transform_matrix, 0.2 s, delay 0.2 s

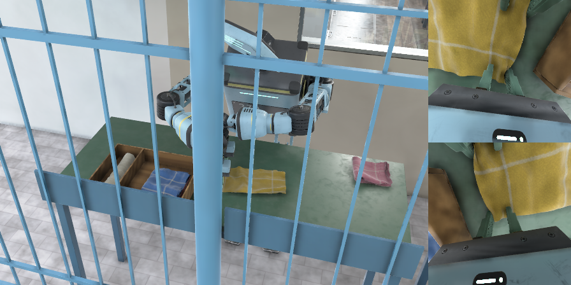R 577 -78 13, -4 3 -100, -12 99 3, 28. L 467 -90 14, 9 4 -99, 13 -99 -3, 28. Base. Camera 1874 280 1170, -79 -22 -58, -27 96 0
right matrix: -0.992 -0.122 -0.038 0.577 -0.123 0.992 0.025 -0.078 0.034 0.029 -0.999 0.013; gripper: 0.028
left matrix: 0.987 0.126 0.095 0.467 0.123 -0.992 0.041 -0.090 0.099 -0.029 -0.995 0.014; gripper: 0.028
base: 0.000 0.000 0.000

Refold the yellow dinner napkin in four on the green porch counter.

right matrix: -0.991 -0.123 -0.045 0.576 -0.124 0.992 0.026 -0.075 0.042 0.031 -0.999 0.010; gripper: 0.020
left matrix: 0.988 0.125 0.094 0.466 0.122 -0.992 0.041 -0.086 0.098 -0.029 -0.995 0.012; gripper: 0.020
